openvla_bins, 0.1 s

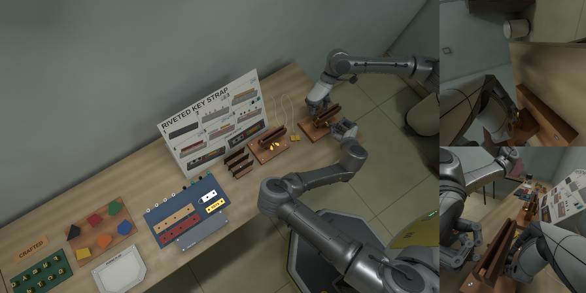R 419 -136 1191, 27 59 76, -83 54 -12, 14, tips 15 28 134, 18 66 136, 7 49 67, -11 47 60. L 470 -93 1185, -48 -52 71, -87 36 -33, 0, tips 23 -48 87, 19 -51 134, 7 -47 80, -11 -44 71. Base. Camera 1135, 0 -36 -93

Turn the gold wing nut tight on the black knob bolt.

128 128 128 128 128 128 0 128 128 128 128 128 128 128 128 128 128 128 128 132 134 126 128 128 128 0 128 128 128 128 128 128 128 128 128 128 128 128 128 128 128
